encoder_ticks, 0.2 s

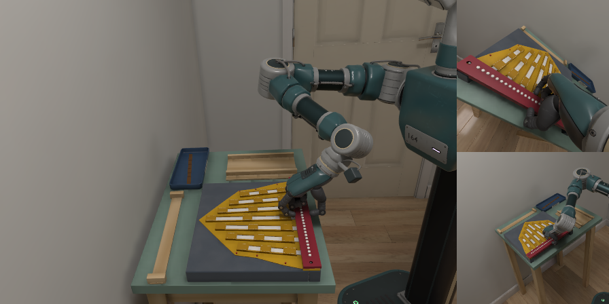R joints 98 21 -101 122 -120 98 -56, 457 21 890, 2 4 -100, 92 -39 0, 20, tips 17 23 107, 17 70 108, 6 45 63, -10 43 56, -21 42 51. Torso joints 603. Base. Camera 813 617 1472, -25 -83 -49, -94 33 -7
3164,2291,894,3435,678,3164,1415,20,17,23,107,17,70,108,6,45,63,-10,43,56,-21,42,51,603,0,0,2048

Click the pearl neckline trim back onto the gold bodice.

3152,2289,882,3430,663,3155,1419,4,19,43,99,21,49,97,6,45,64,-10,43,56,-21,42,51,603,0,0,2048
